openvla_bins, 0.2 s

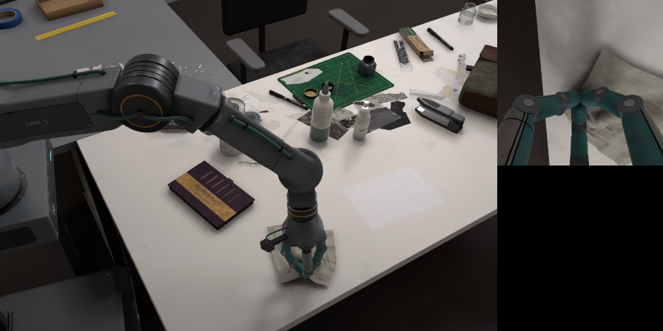R 123 224 1050, 10 86 51, -4 -51 86, 1, tips 0 -9 144, 8 4 143, -7 3 143. Camera 1683, 0 -70 -71

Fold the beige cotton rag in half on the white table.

135 125 128 113 106 114 0 128 128 128 128 128 128 128 128 128
